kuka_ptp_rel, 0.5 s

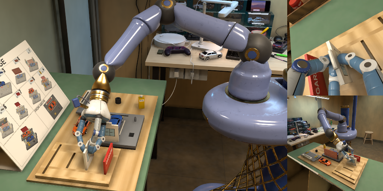R joints 35 69 57 89 -5 26 71, 640 187 71, 25 73 -64, 30 -69 -66, 4, tips 0 -10 146, 11 7 147, -7 2 146. Torso joints 539. Base. Camera 610 977 684, -14 -86 -49, -99 16 0

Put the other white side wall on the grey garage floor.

PTP_REL {A1 0.39, A2 -2.35, A3 0.67, A4 0.46, A5 0.90, A6 1.14, A7 0.97}
GRIP(0.0)
SET_thumb({thumb_x 0.0, thumb_y 2.9, thumb_z -1.5})
SET_index({index_x -3.8, index_y -2.5, index_z -3.1})
SET_middle({middle_x 4.0, middle_y -0.9, middle_z -1.6})
